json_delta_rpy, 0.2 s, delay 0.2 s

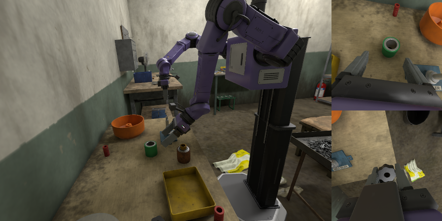R 522 -168 964, -1 0 -100, 1 -100 0, 42. L 526 246 889, 74 1 -67, 1 -100 -1, 88. Camera 494 865 1246, 3 -94 -34, -100 -1 -7

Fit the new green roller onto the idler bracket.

{"right": {"position": {"x": -0.1, "y": 0.0, "z": 0.0}, "grip": 0.34}, "left": {"position": {"x": -0.1, "y": 0.0, "z": 0.0}}}
